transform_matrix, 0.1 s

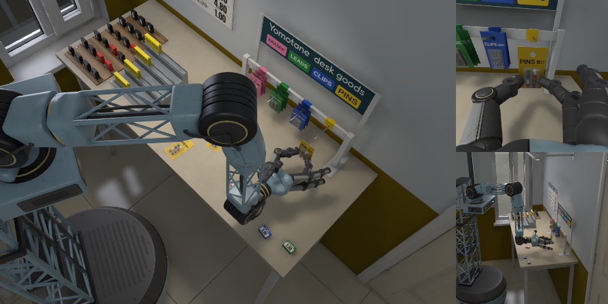R 813 -140 956, 93 35 -12, 35 -94 0, 28, tips 0 -28 176, 30 95 177, 0 23 178, -30 98 175. Base. Camera 303 -620 2087, 23 45 -86, 92 -39 4
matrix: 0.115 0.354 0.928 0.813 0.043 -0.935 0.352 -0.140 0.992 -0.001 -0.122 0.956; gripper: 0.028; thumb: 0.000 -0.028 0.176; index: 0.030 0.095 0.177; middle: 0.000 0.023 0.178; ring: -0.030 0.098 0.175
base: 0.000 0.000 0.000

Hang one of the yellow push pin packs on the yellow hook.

matrix: 0.108 0.346 0.932 0.819 0.032 -0.938 0.345 -0.139 0.994 -0.008 -0.112 0.964; gripper: 0.013; thumb: 0.000 -0.019 0.173; index: 0.030 0.094 0.177; middle: 0.000 0.012 0.174
